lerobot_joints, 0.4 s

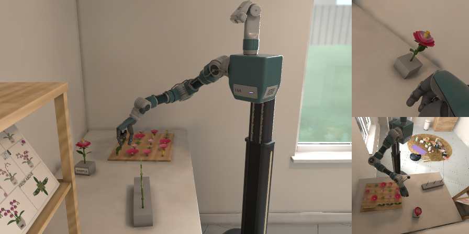R joints -12 58 6 99 42 -51 44, 483 -454 129, 12 17 -98, 87 -48 2, 14, tips 15 26 125, 15 67 125, 6 43 74, -10 40 66, -21 39 60. Torso joints 817. Base. Camera 1376 856 727, -67 -69 -28, -72 69 0
{"j1.pos": -12.4, "j2.pos": 58.2, "j3.pos": 6.1, "j4.pos": 99.5, "j5.pos": 42.4, "j6.pos": -50.7, "j7.pos": 43.6, "grip.pos": 14, "thumb_x.pos": 14.9, "thumb_y.pos": 26.5, "thumb_z.pos": 124.7, "index_x.pos": 15.4, "index_y.pos": 66.6, "index_z.pos": 125.1, "middle_x.pos": 5.8, "middle_y.pos": 43.5, "middle_z.pos": 74.1, "ring_x.pos": -9.6, "ring_y.pos": 40.1, "ring_z.pos": 66.0, "little_x.pos": -21.0, "little_y.pos": 39.3, "little_z.pos": 59.9, "t1.pos": 817.3, "forward.pos": 0.0, "left.pos": 0.0, "turn_left.pos": 0.0}

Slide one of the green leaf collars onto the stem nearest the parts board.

{"j1.pos": -25.3, "j2.pos": 63.1, "j3.pos": 14.6, "j4.pos": 88.1, "j5.pos": 59.6, "j6.pos": -38.2, "j7.pos": 27.9, "grip.pos": 15, "thumb_x.pos": 14.9, "thumb_y.pos": 26.4, "thumb_z.pos": 124.7, "index_x.pos": 15.7, "index_y.pos": 66.7, "index_z.pos": 124.9, "middle_x.pos": 5.7, "middle_y.pos": 43.4, "middle_z.pos": 74.1, "ring_x.pos": -9.7, "ring_y.pos": 40.8, "ring_z.pos": 65.6, "little_x.pos": -21.7, "little_y.pos": 39.1, "little_z.pos": 59.1, "t1.pos": 816.9, "forward.pos": 0.0, "left.pos": 0.0, "turn_left.pos": 0.0}
